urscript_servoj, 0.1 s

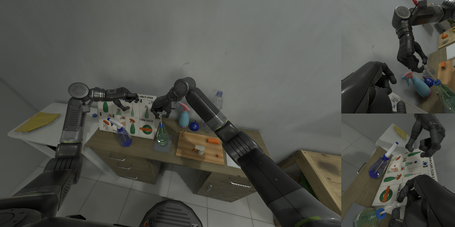R joints 61 0 -47 76 62 -81 -23, 491 115 255, 0 3 -100, 19 98 3, 6, tips 19 31 107, 18 60 108, 6 44 65, -10 42 59, -22 41 53. L joints 33 34 4 90 92 -86 -51, 502 256 305, 24 -47 -85, -34 78 -53, 23, tips 16 -20 106, 17 -74 107, 6 -44 74, -10 -40 66, -21 -39 59. Torso joints 343. Base. Head 7 44. Camera 80 12 688, 71 9 -70, 12 -99 0
servoj([1.0672, 0.0037, -0.8252, 1.3220, 1.0875, -1.4197, -0.4042]) # right
rq_move(239) # right
set_thumb([0.019, 0.031, 0.107]) # right
set_index([0.018, 0.060, 0.108]) # right
set_middle([0.006, 0.044, 0.065]) # right
set_ring([-0.010, 0.042, 0.059]) # right
set_little([-0.022, 0.041, 0.053]) # right
servoj([0.5836, 0.5863, 0.0734, 1.5793, 1.6080, -1.5077, -0.8934]) # left
rq_move(194) # left
set_thumb([0.016, -0.020, 0.106]) # left
set_index([0.017, -0.074, 0.107]) # left
set_middle([0.006, -0.044, 0.074]) # left
set_ring([-0.010, -0.040, 0.066]) # left
set_little([-0.021, -0.039, 0.059]) # left
set_torso([0.343])
set_base([0.000, 0.000, 0.0000])
set_head([0.1212, 0.7624])

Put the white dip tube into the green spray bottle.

servoj([1.0073, 0.0117, -0.8448, 1.3038, 1.0654, -1.3606, -0.4477]) # right
rq_move(248) # right
set_thumb([0.019, 0.032, 0.106]) # right
set_index([0.019, 0.056, 0.107]) # right
set_ring([-0.010, 0.041, 0.059]) # right
set_little([-0.021, 0.041, 0.053]) # right
set_index([0.016, -0.073, 0.107]) # left
set_little([-0.022, -0.039, 0.059]) # left
set_base([0.000, 0.000, 0.0002])
